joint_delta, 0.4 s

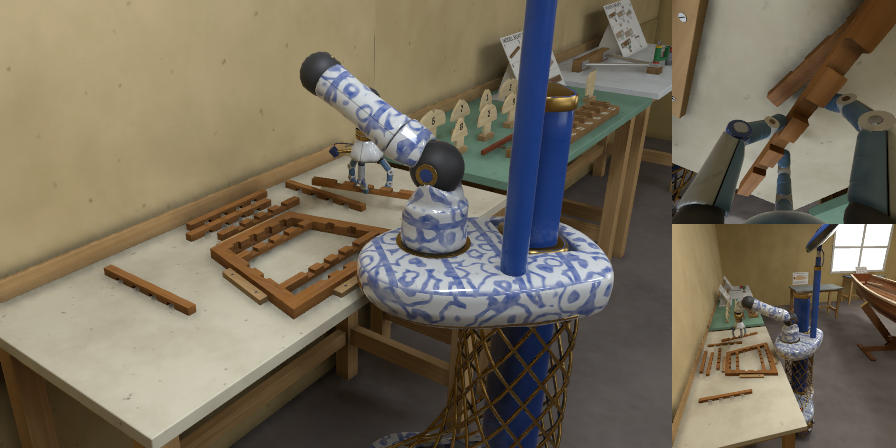R joints 40 60 -64 101 62 61 -6, 111 -479 61, -1 -3 -100, -53 -85 3, 61, tips 0 -5 145, 48 28 146, -48 28 146. Torso joints 592. Base. Camera 472 1311 791, -14 -90 -42, -99 16 -1

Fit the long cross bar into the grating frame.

R376432499645507417346486t500511494i495491500m506491500 B500500500
